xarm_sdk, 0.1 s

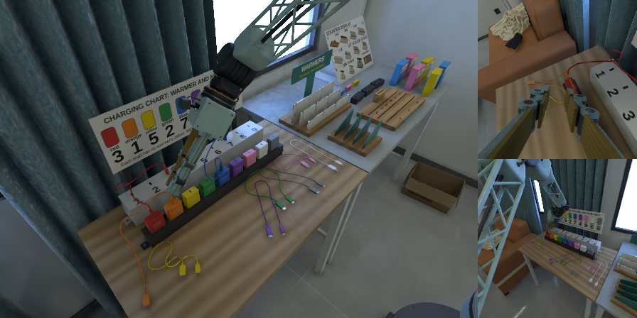R 861 492 212, 3 66 -75, 86 -40 -32, 31. Camera 370 715 744, 55 -51 -66, -69 -72 -2
arm.set_servo_cartesian([861.2, 491.9, 211.9, -156.6, -35.3, 50.9])
arm.set_gripper_position(151)

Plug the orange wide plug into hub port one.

arm.set_servo_cartesian([852.4, 512.4, 217.6, -154.4, -27.4, 43.6])
arm.set_gripper_position(221)
